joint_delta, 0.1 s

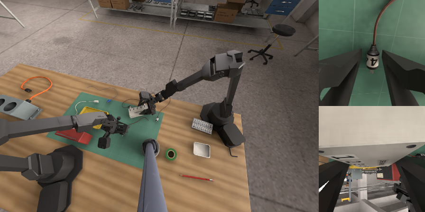R joints 60 21 119 120 25 -139, 248 5 36, 5 82 -57, -100 6 -1, 56. L joints 73 7 124 11 42 -145, 139 133 18, -9 -15 -98, -48 -86 18, 25. Camera -97 -20 649, 47 -15 -87, -31 -95 0

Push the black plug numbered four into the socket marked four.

R500500500500500500490 L500504502501494500500
